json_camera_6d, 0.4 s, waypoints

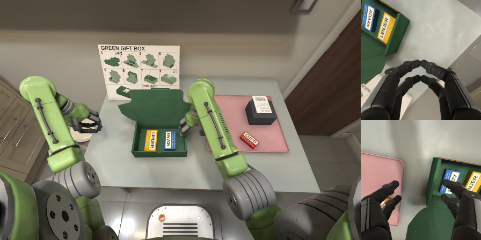R 64 47 729, -1 53 85, -98 16 -11, 90, tips 19 -53 146, 18 53 146, -18 53 147, -18 -53 147. L -363 29 703, 22 46 86, -84 53 -7, 0, tips 19 6 146, 18 -7 146, -18 -6 146, -18 6 145. Base. Head 0 57. Camera 767, 0 -54 -84
{"right": {"position": [0.064, 0.047, 0.729], "rotation": [0.194, 0.831, -0.521, -0.981, 0.160, -0.110], "gripper": 0.090, "thumb": [0.019, -0.053, 0.146], "index": [0.018, 0.053, 0.146], "middle": [-0.018, 0.053, 0.147], "ring": [-0.018, -0.053, 0.147]}, "left": {"position": [-0.363, 0.029, 0.703], "rotation": [0.493, 0.710, -0.502, -0.842, 0.534, -0.072], "gripper": 0.000, "thumb": [0.019, 0.006, 0.146], "index": [0.018, -0.007, 0.146], "middle": [-0.018, -0.006, 0.146], "ring": [-0.018, 0.006, 0.145]}, "base": [0.000, 0.000, 0.000], "head": [0.002, 1.000]}

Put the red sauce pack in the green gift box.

{"right": {"position": [0.231, 0.033, 0.742], "rotation": [0.467, 0.745, -0.476, -0.885, 0.393, -0.251], "gripper": 0.090, "thumb": [0.019, -0.054, 0.147], "index": [0.018, 0.053, 0.147], "middle": [-0.018, 0.053, 0.147], "ring": [-0.018, -0.053, 0.147]}, "left": {"position": [-0.363, 0.029, 0.703], "rotation": [0.493, 0.711, -0.501, -0.843, 0.533, -0.073], "gripper": 0.000, "thumb": [0.019, 0.003, 0.145], "index": [0.018, -0.004, 0.145], "middle": [-0.018, -0.004, 0.144], "ring": [-0.018, 0.003, 0.144]}, "base": [0.000, 0.000, 0.000], "head": [0.002, 1.000]}
